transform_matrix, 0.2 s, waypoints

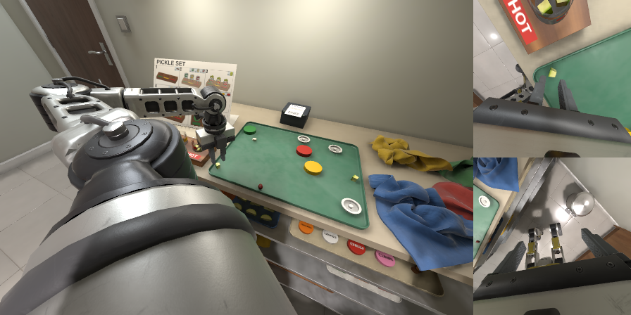R 372 -156 316, 0 0 -100, 0 -100 0, 110. L 219 483 53, 0 1 -100, 100 2 0, 25. Base. Head 63 42. Camera 79 74 439, 34 66 -67, 89 -46 0
right matrix: 1.000 0.000 0.000 0.372 0.000 -1.000 -0.001 -0.156 0.000 0.001 -1.000 0.316; gripper: 0.110
left matrix: -0.023 1.000 0.000 0.219 1.000 0.023 0.005 0.483 0.005 0.000 -1.000 0.053; gripper: 0.025
base: 0.000 0.000 0.000
head: 1.091 0.728

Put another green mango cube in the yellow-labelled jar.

right matrix: 1.000 0.000 0.000 0.372 0.000 -1.000 -0.001 -0.155 0.000 0.001 -1.000 0.316
left matrix: -0.022 1.000 0.000 0.218 1.000 0.022 0.005 0.484 0.005 0.000 -1.000 0.037
head: 1.073 0.725
